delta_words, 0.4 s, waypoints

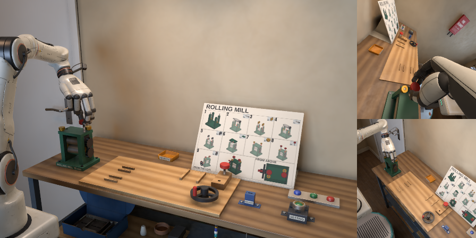R -403 396 1356, 2 100 1, 70 0 -71, 29, tips 24 41 176, 33 89 177, 9 93 178, -14 61 79, -31 59 72. Base. Camera 609, 0 28 96, 100 0 0

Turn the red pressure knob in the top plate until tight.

R left 3 down 3 near 1 cw 14 tipleft 1 close 14t500500500i500501500m500501500r499500500l501500500 B500500500
